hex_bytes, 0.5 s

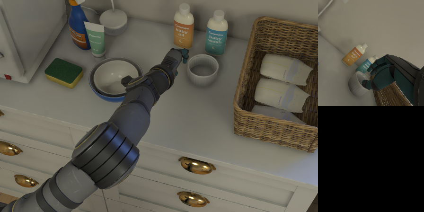R 40 891 796, 28 84 46, 43 -54 72, 25, tips 12 20 104, 17 58 105, 3 58 105. Camera 998, -1 80 60, 100 1 0

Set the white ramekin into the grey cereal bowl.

72A84C9287E97FF807B01800800800800800800800800800
